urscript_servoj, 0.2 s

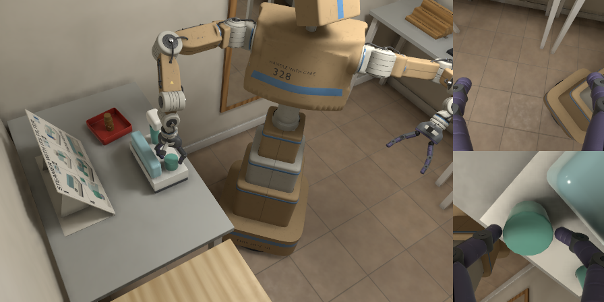R joints 103 46 -127 84 -63 11 -140, 417 -412 115, 0 0 -100, -4 -100 0, 59, tips 0 -38 146, 0 38 147. L joints 116 120 -93 126 -74 22 163, 270 451 269, 53 -42 -73, -54 -84 9, 126, tips 0 75 146, 0 -74 147. Torso joints 560. Base. Camera 1315 -55 1320, -64 -10 -76, -24 97 7
servoj([1.7953, 0.8047, -2.2155, 1.4654, -1.0969, 0.1970, -2.4408]) # right
rq_move(135) # right
set_thumb([0.000, -0.038, 0.146]) # right
set_index([0.000, 0.038, 0.147]) # right
servoj([2.0277, 2.0953, -1.6245, 2.2027, -1.2986, 0.3838, 2.8499]) # left
rq_move(0) # left
set_thumb([0.000, 0.075, 0.146]) # left
set_index([0.000, -0.074, 0.147]) # left
set_torso([0.560])
set_base([0.000, 0.000, 0.0000])

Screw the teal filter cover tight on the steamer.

servoj([1.7944, 0.8053, -2.2136, 1.4648, -1.0979, 0.1970, -2.4354]) # right
rq_move(138) # right
set_thumb([0.000, -0.036, 0.146]) # right
set_index([0.000, 0.036, 0.147]) # right
